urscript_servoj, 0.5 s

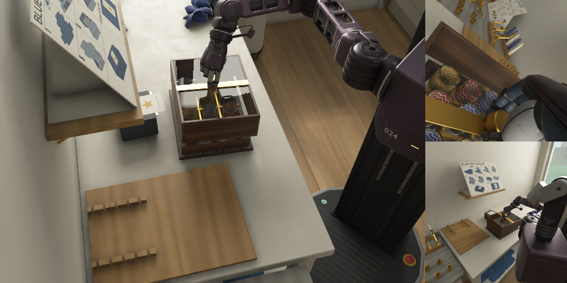R joints 96 130 -92 103 121 -63 -65, 226 -516 151, 18 -6 -98, 87 48 13, 14, tips 12 25 104, 19 51 104, 5 53 105, -9 36 47, -18 35 43. Torso joints 593. Base. Camera 940 117 1102, -46 -41 -79, -67 74 0
servoj([1.6823, 2.2627, -1.6132, 1.8044, 2.1138, -1.1052, -1.1271])
rq_move(209)
set_thumb([0.012, 0.025, 0.104])
set_index([0.019, 0.051, 0.104])
set_middle([0.005, 0.053, 0.105])
set_ring([-0.009, 0.036, 0.047])
set_little([-0.018, 0.035, 0.043])
set_torso([0.593])
set_base([0.000, 0.000, 0.0000])

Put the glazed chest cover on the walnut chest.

servoj([1.6784, 2.2277, -1.6234, 1.8085, 2.1013, -1.0720, -1.0979])
rq_move(255)
set_thumb([0.013, 0.036, 0.101])
set_index([0.018, 0.044, 0.102])
set_middle([0.005, 0.049, 0.103])
set_little([-0.018, 0.034, 0.043])
set_base([0.000, 0.000, 0.0001])
